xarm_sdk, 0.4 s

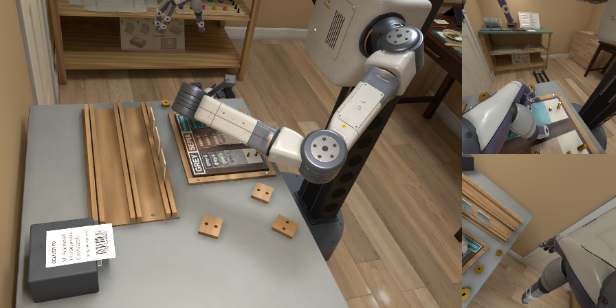R 520 -115 192, 0 0 -100, 100 0 0, 96, tips 15 -12 123, 21 106 124, 4 106 125, -13 107 122, -28 104 102. L 427 78 27, -63 -2 -78, 1 100 -4, 34, tips 15 -12 124, 15 -79 126, 6 -44 66, -10 -41 59, -21 -40 54. Camera 799 936 731, -33 -67 -67, -94 29 17
right.set_servo_cartesian([519.8, -114.7, 191.9, -180.0, 0.0, 90.0])
right.set_gripper_position(850)
right.move_thumb(14.9, -12.0, 123.1)
right.move_index(21.1, 105.6, 124.2)
right.move_middle(3.9, 106.3, 125.3)
right.move_ring(-12.5, 106.7, 121.6)
right.move_little(-28.1, 104.4, 102.2)
left.set_servo_cartesian([427.2, 77.5, 26.7, -177.4, -39.0, 178.0])
left.set_gripper_position(304)
left.move_thumb(14.5, -11.9, 124.3)
left.move_index(14.7, -78.8, 125.7)
left.move_middle(6.4, -43.7, 66.3)
left.move_ring(-9.6, -41.4, 59.4)
left.move_little(-21.3, -40.3, 53.9)

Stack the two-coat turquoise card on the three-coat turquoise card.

right.set_servo_cartesian([519.8, -114.6, 192.0, -180.0, 0.0, 90.0])
left.set_servo_cartesian([436.3, 79.6, 52.7, -177.7, -31.6, 178.6])
left.set_gripper_position(376)
left.move_thumb(14.6, -7.0, 124.3)
left.move_index(14.7, -86.9, 125.7)
left.move_middle(6.4, -43.7, 72.0)
left.move_ring(-9.6, -41.4, 61.5)
left.move_little(-21.3, -40.4, 55.4)
